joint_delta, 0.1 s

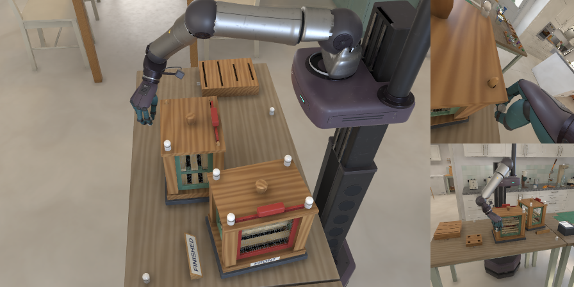R joints 8 85 -39 65 -87 -70 47, 600 -167 985, 0 0 -100, 55 83 0, 10, tips 15 32 124, 24 55 126, 6 59 125, -10 41 58, -22 41 52. Torso joints 978. Base. Camera 478 871 1915, -7 -69 -72, -99 11 0

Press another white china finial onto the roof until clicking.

R468404479605497497526490t502516495i498491497m499491496r500500500l500500500 B500500500
